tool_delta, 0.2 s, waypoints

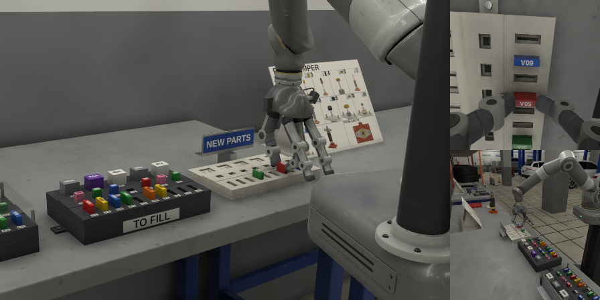R 148 403 1264, 1 100 -1, 62 -1 -78, 21, tips 0 -23 174, 30 111 167, 0 22 177, -30 112 167. Camera 1317, 1 29 96, 100 -4 0

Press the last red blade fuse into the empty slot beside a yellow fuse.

R499500482500500500486t500533483i500492505m500450470r500492505
